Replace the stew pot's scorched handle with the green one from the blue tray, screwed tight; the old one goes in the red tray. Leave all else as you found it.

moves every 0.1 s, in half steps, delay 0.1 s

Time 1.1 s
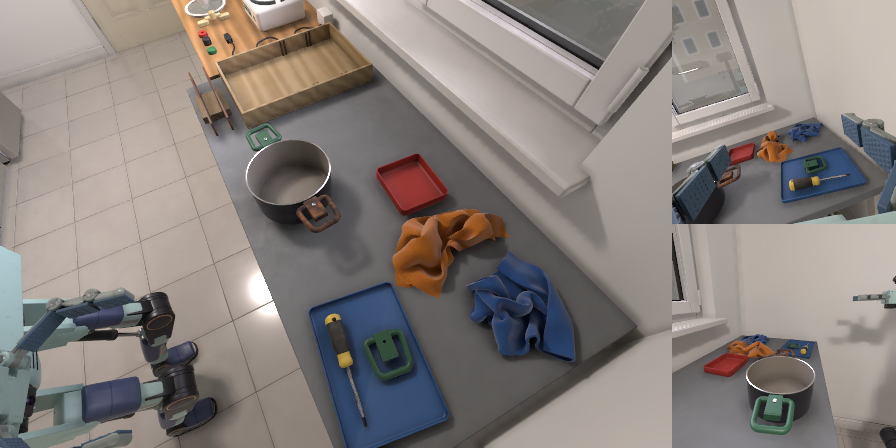C559 R437591263595507530530501405138e337509267

hold
B504498500
B514493500
B528487500
B541482500
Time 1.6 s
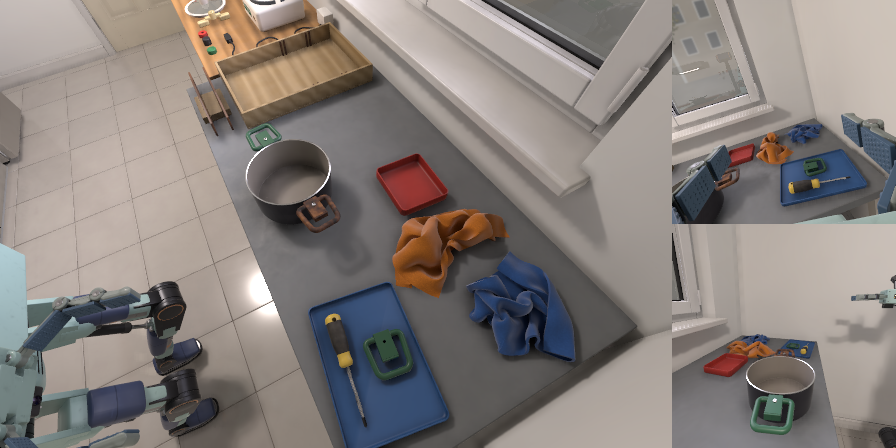C559 R443591263595506530530501405138e343509267

B549478500
B552476499
B552477499
B546479500
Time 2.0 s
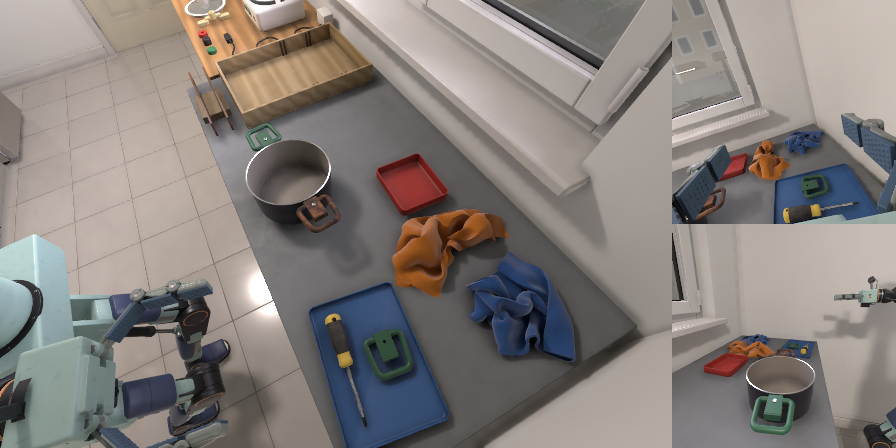C559 R468591266595507530530501405138e367509270

B537483500
B526488500
B512495500
hold
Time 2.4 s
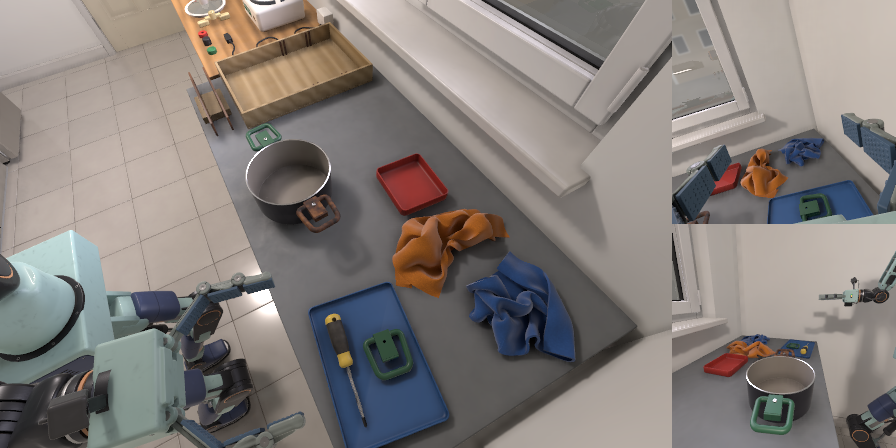C559 R482591267595507530530501405138e381509271

hold
hold
hold
hold
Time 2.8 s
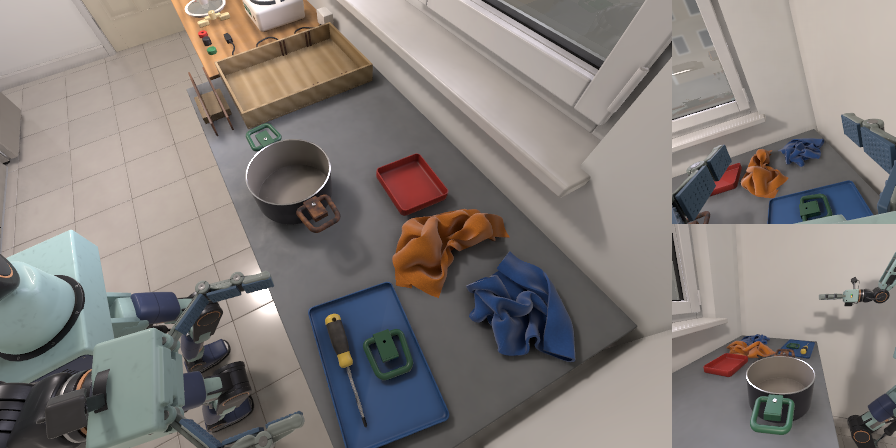C559 R481591267595507530530501405138e380509271

R500506502478498506460
R501514504457494511460
R500520508439488516460
R503526507426484521460
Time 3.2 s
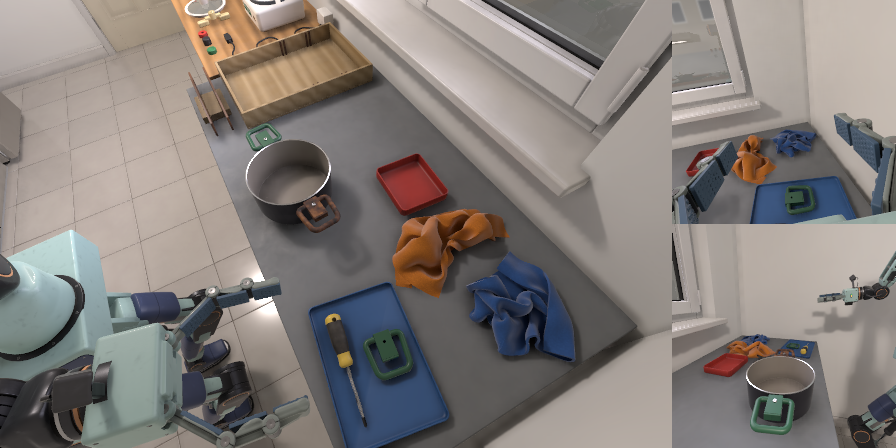C559 R481594268593522530535476409112e375507277

R502526509424478523460
R500526508424472523460
R501526506426466523464
R503526507428462524500
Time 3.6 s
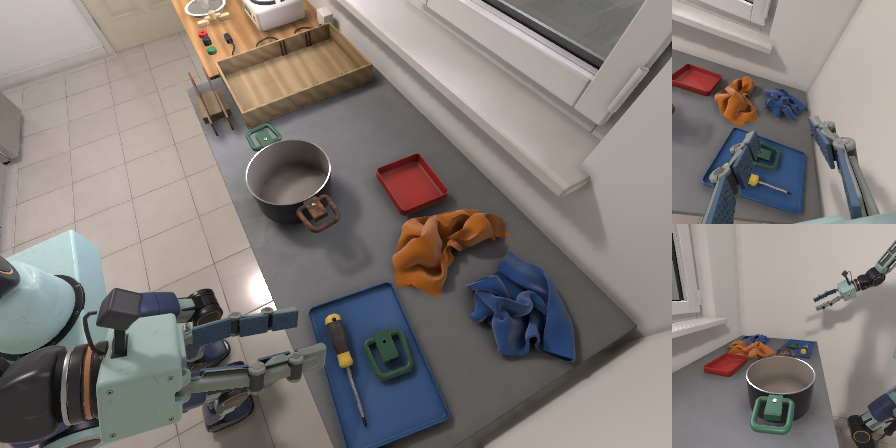C559 R481599270580554526558440445054e367506285

R503526507431456524500
R500526508433450525500
R500526508436446523500
R501528506438442524500
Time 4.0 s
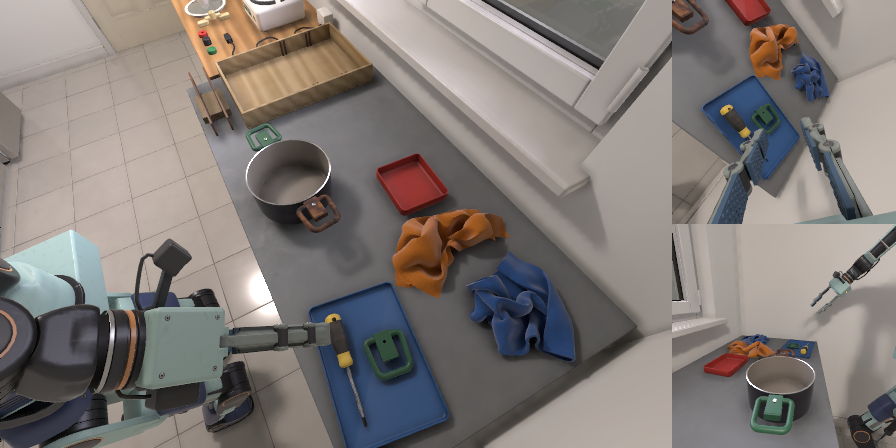C559 R482605272560578518579438504047e369506285

R501528506439436526500
R501528506443430527500
R501528506448428526500
R501530506450426526500
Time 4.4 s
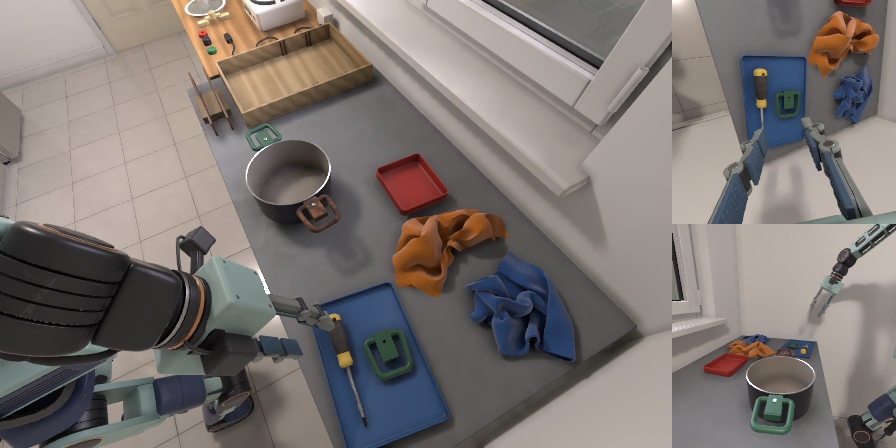C559 R482611274537593506570468564047e379507282

R500530508451422527500
R501528506455420527500e553516489
R503528507457418528500e553518489
R505530507459416528500
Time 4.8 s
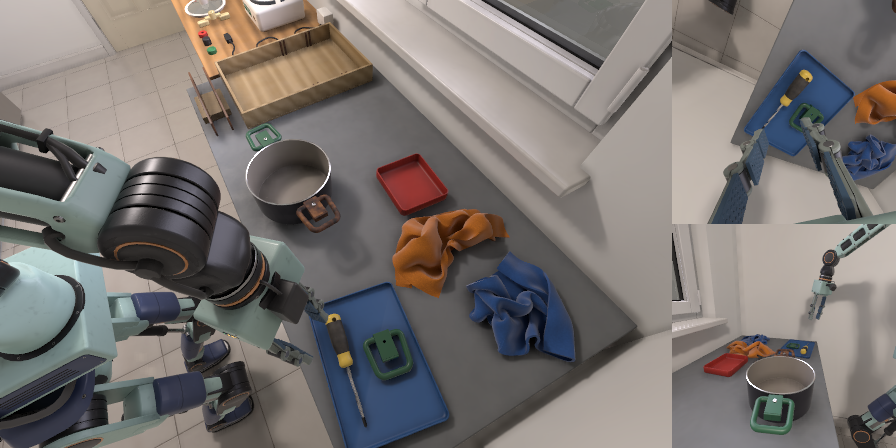C559 R483617275519598489520507598047e391511280

R504530511462414527500
R504528511462414527500
R502528509460416526500
R504528509460416524500
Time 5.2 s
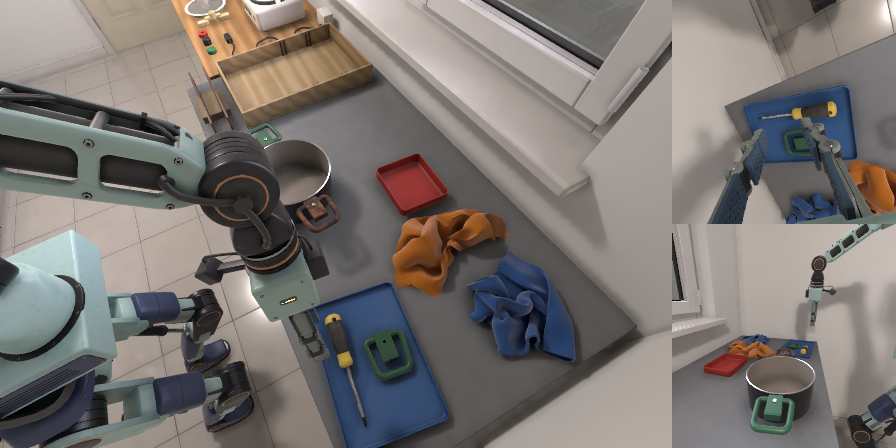C559 R484624278512594469454533582047e401515282

R504528509460418524500
R504528509458420526500
R506528511457424530500
R506532511456426536500e545526520
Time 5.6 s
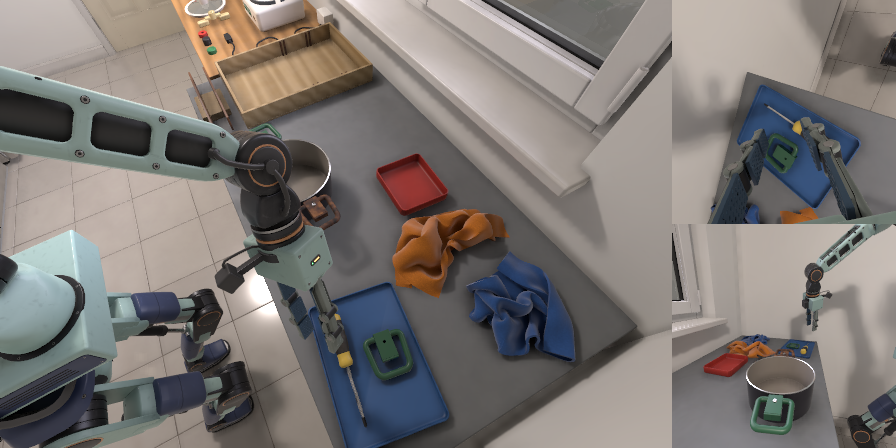C559 R485630280518585450411536528047e407518287

R505546513453428539500e559538523
R507564516455434540500
R508582520464450533500
R510592522475466523500
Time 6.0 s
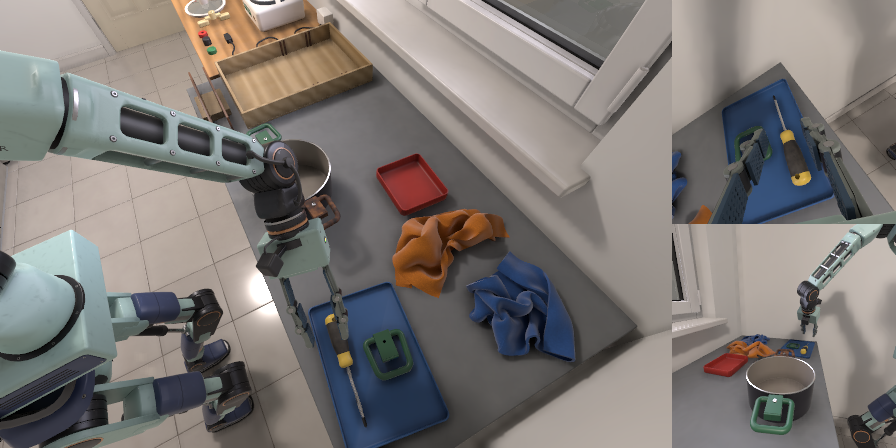C559 R486644283524571434404508474047e422529293

R506582518485482513500
R503562513495492505500
R501532506500498500500
hold
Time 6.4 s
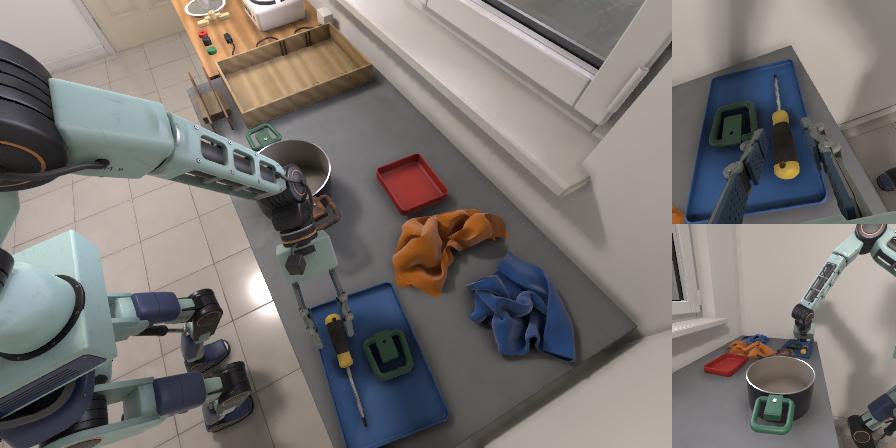C559 R487657286525568431406499465047e431539299

hold
hold
hold
hold
R505514505500504500500
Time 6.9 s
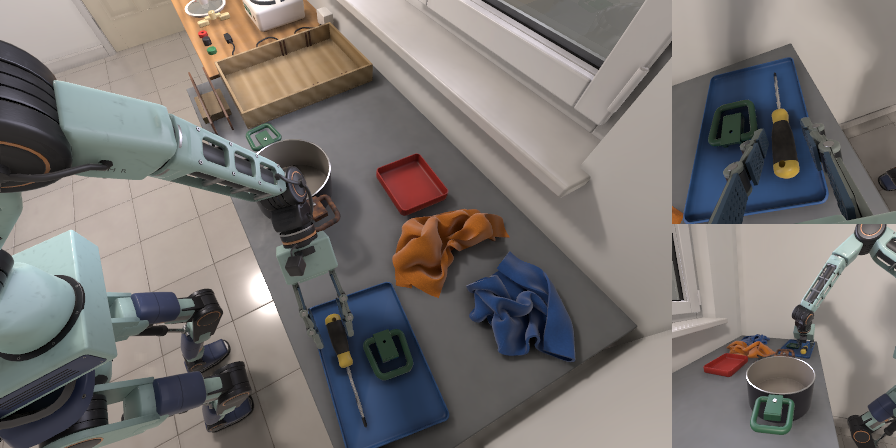C559 R487657286525568431406500465047e431539299

R508526510500510500500
R508528510
R503522503
R500516500e509510496
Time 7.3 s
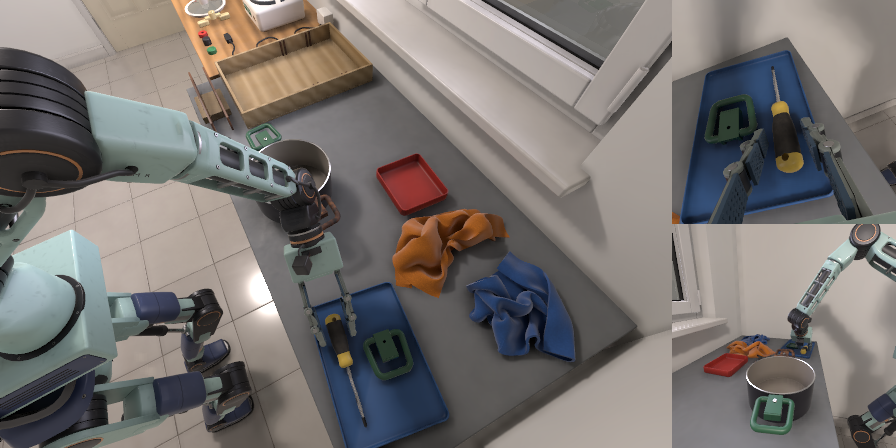C559 R489662288522568430405500470047e435545301

R500510500502500498460
R500506500500500498460
R500502500500500500460
R500502500500500500465
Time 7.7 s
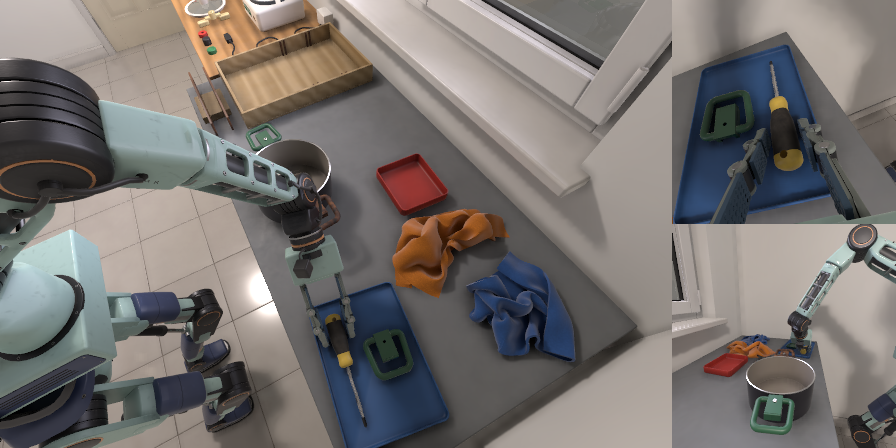C559 R489664288523568430405501470033e435546300

hold
hold
hold
hold
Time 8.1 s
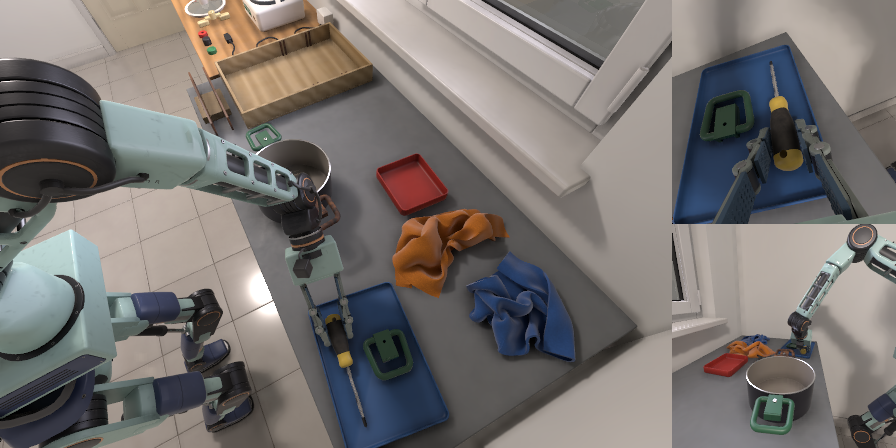C559 R489664288523568430405501470032e435545300

R500472500502500502500
R500442498505500503500
R503410495516500503500
R503396495523500505500
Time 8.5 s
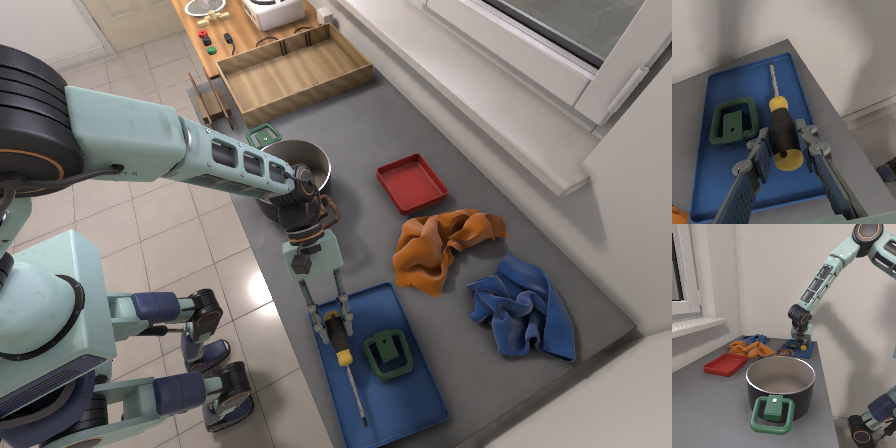C559 R489653287522573435405501469032e429536296

R504388493527502508500e425426437
R503390495529502508500e427438440
R503390507533502509500
R499394526537504510500
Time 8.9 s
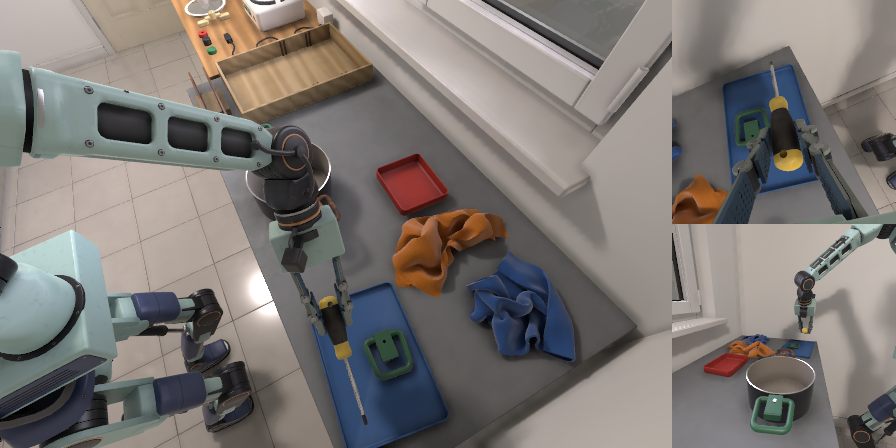C559 R489629287517587453405503470032e412522283

R494410550537504510500
R492426568537502510500
R490442578535502509500
R487458579532502511500
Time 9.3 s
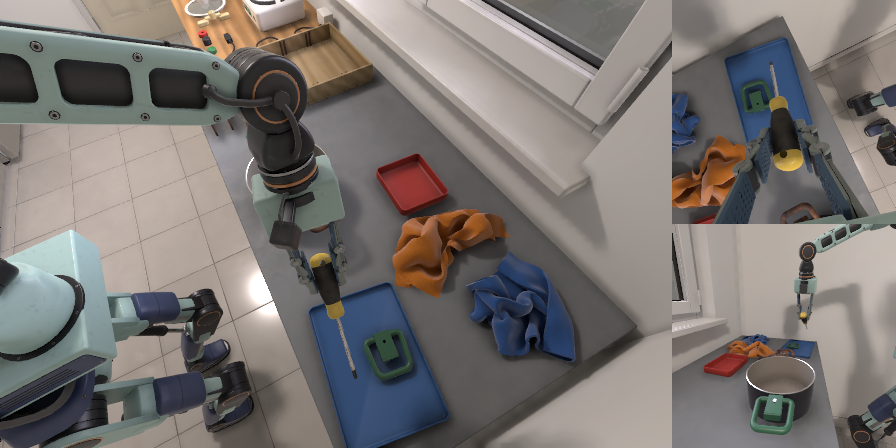C559 R487612300510597479404504473032e405517280

R487466581531502509500
R485470579531502509500
R486472577531500509500
R488472575531500509500e512508484
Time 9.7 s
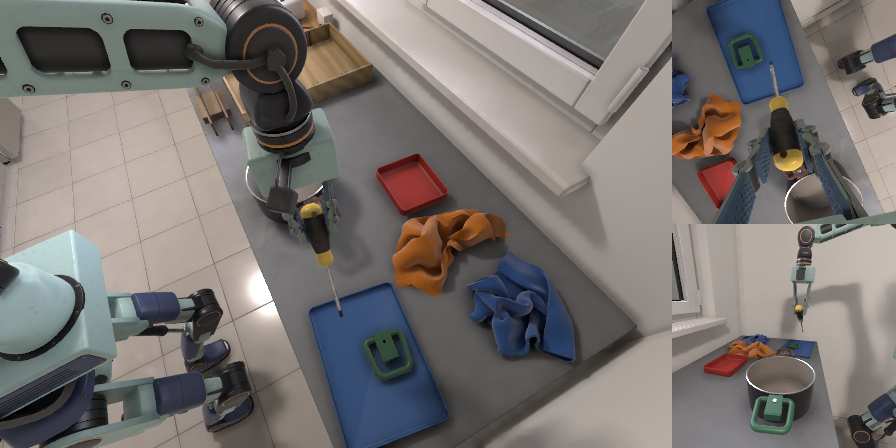C559 R484605318503600502403504474032e405517278

R489476571530502511500
R490478567532502511500
R492480568535502509500
R491482563535502509500
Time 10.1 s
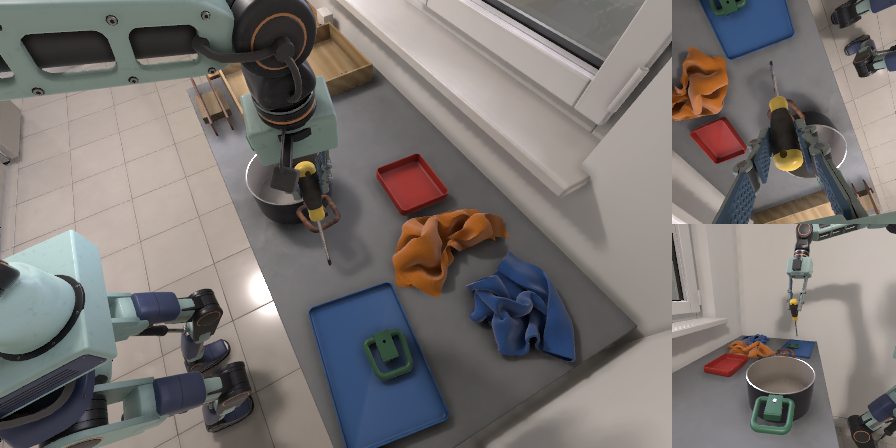C559 R482600333496597526403503476032e408519275

R491486560536502512500
R494492556538502512500
R496500548538502512500
R496510538537502510500
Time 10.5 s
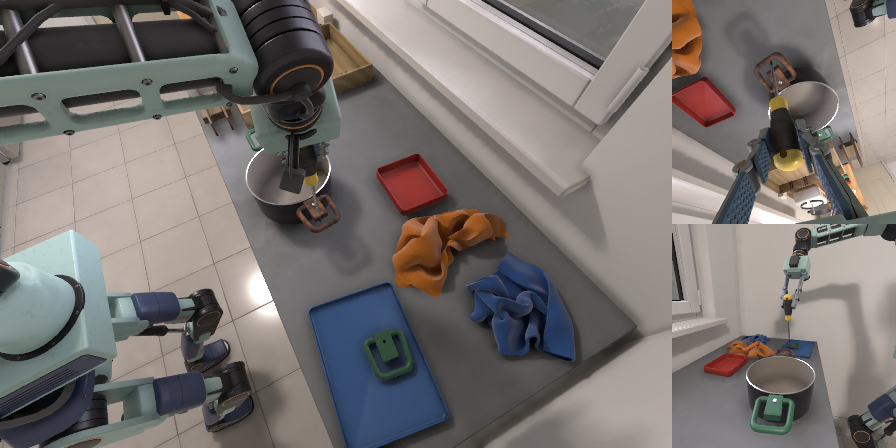C559 R481598345489585551402500478032e412524268

R497528526527502508500
R499538512513500505500
R499528506
hold
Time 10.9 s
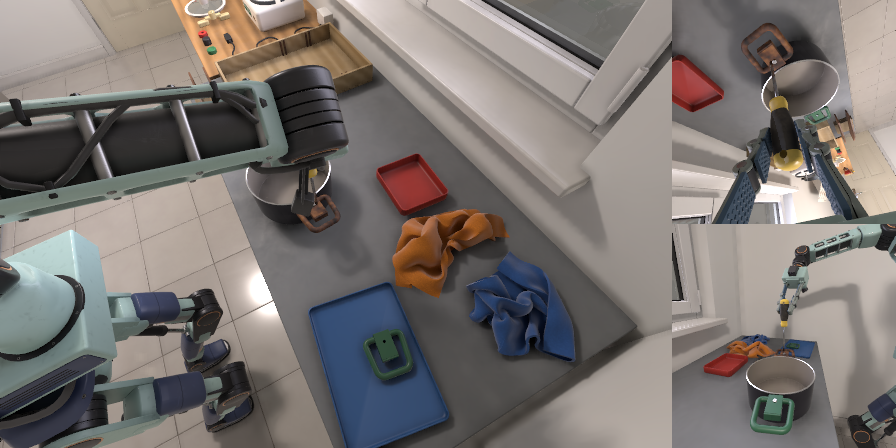C559 R480604349486577562402499478032e416529263

hold
hold
hold
R496498499
R494494501502500498500
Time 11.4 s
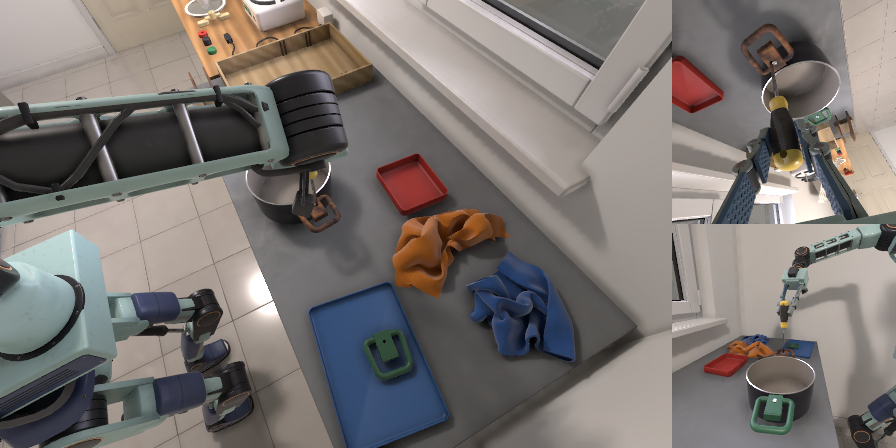C559 R480604349486578561402499478032e416528263

R491492502
R491494502
R494496501
R496498501
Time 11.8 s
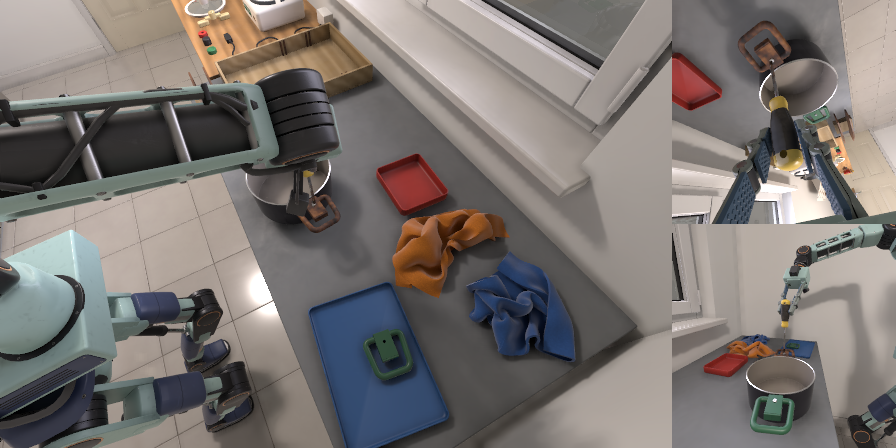C559 R478603349487577562402500478032e414527263

R498502502
hold
R500504502
R500504502
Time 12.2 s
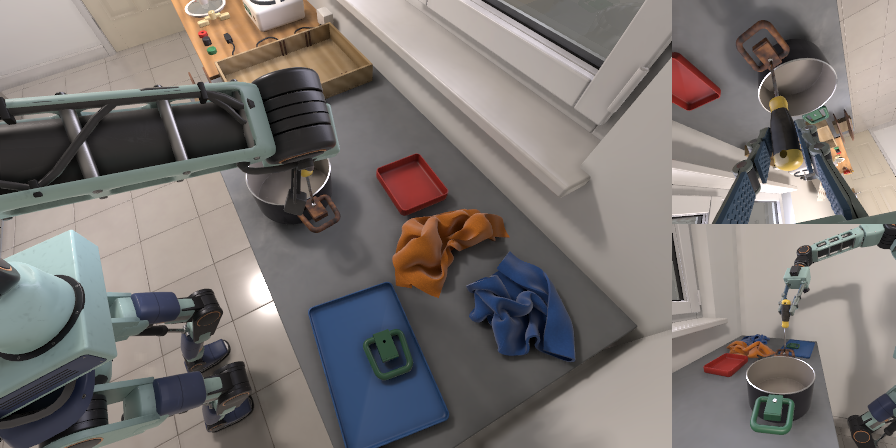C559 R478603350486577562402500478032e414527263

R500506502
R500506500
R500506500
R500500500
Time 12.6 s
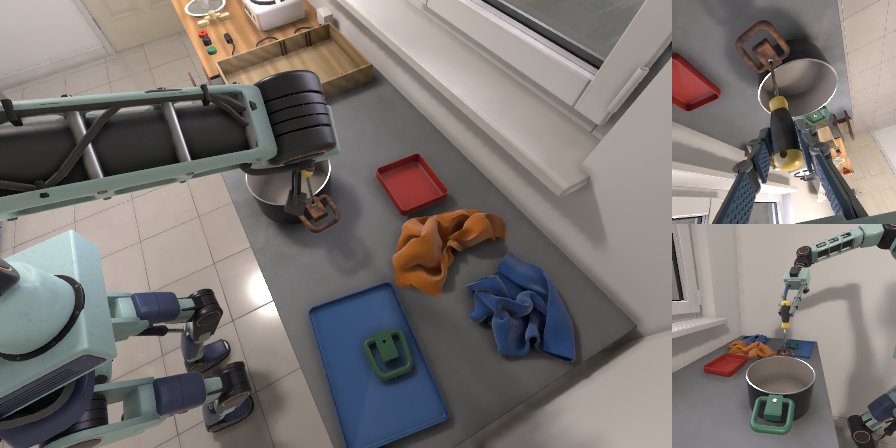C559 R478604350487577562402500478032e415527263

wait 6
R500502500
R500504500
hold
R500504502500492500500
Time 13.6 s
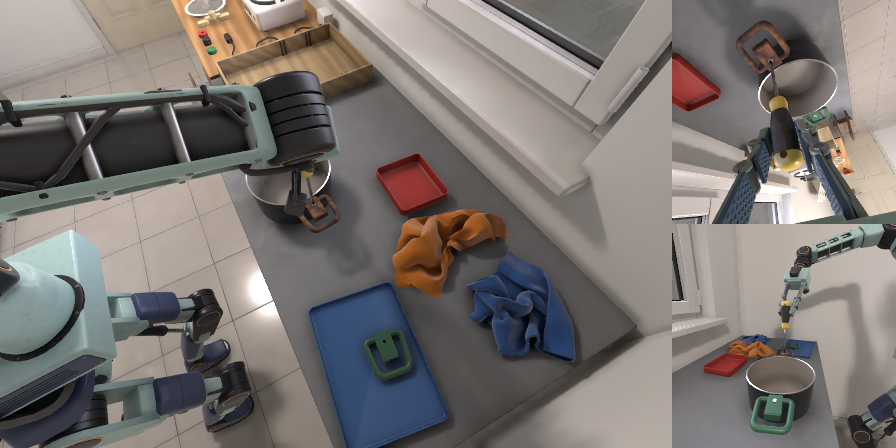C559 R478604350487577562402500478032e414527263

R500504502500480500500
R500504502500470500500
R502504500502466500500
R502504500502466500500
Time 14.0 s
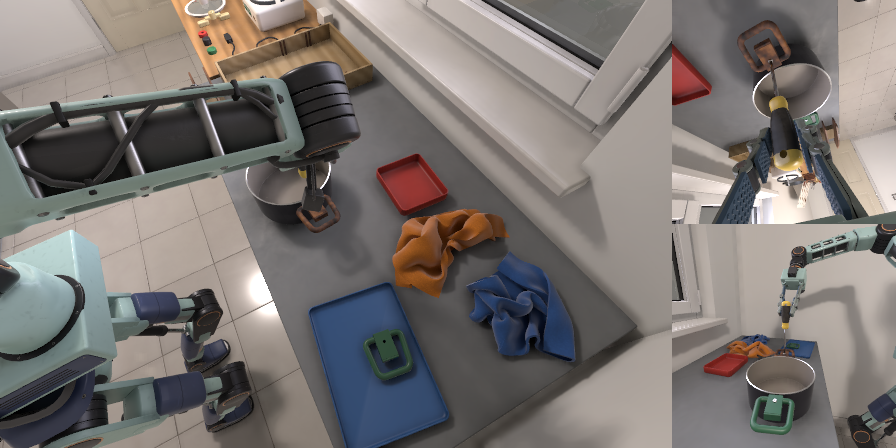C559 R478604350475577558409501459032e422533265

R502504500502466500500
R501504504500466500500
R501504504500466500500
R502504502502466500500
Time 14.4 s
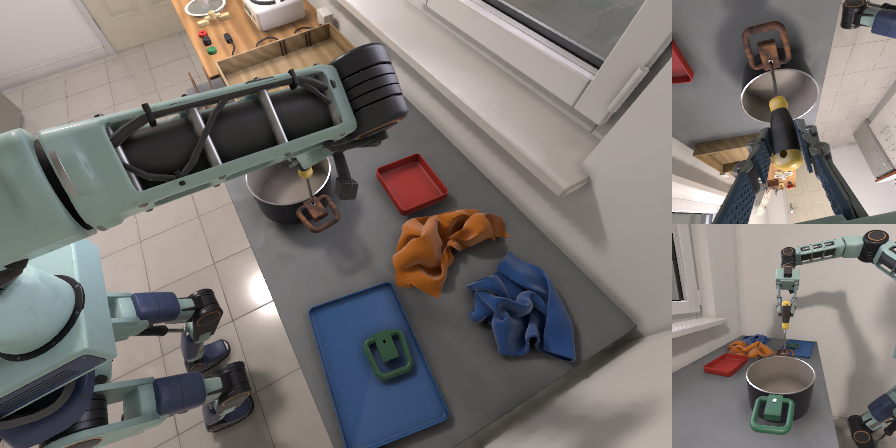C559 R479604350461578549422500437032e431541271

R500504502502466500500
R500504502502466500500
R499504504500466500500
R499504504500466500500
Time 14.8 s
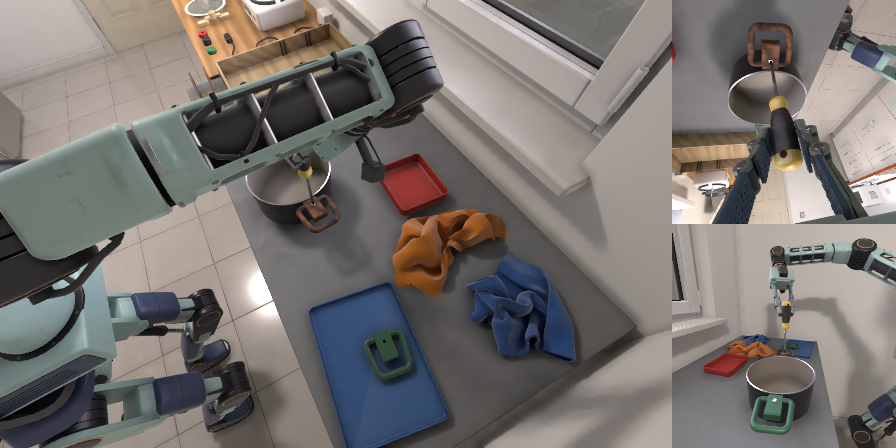C559 R479604351449578538441500419032e438549280

R500504502502466500500
R500504502502474500500
hold
R500504502500496500500
